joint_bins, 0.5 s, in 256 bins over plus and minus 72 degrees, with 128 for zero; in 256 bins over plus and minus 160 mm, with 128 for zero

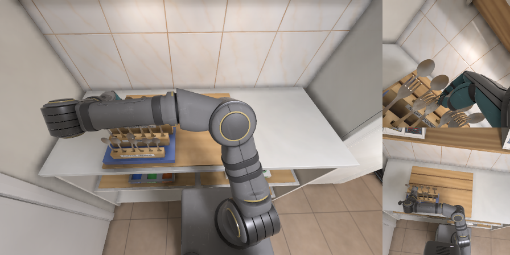R joints -15 37 80 85 90 -95 -84, 367 389 228, 30 -2 -95, 95 -7 30, 0, tips 13 32 105, 14 45 105, 6 37 60. Torso joints 451. Base. Head -2 53. Camera 13 157 595, 60 -2 -80, -3 -100 0

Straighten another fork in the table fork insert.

136 124 135 142 123 130 139 0 128 128 128 128 129 129 128 128 127 129 128 128 128 128 128
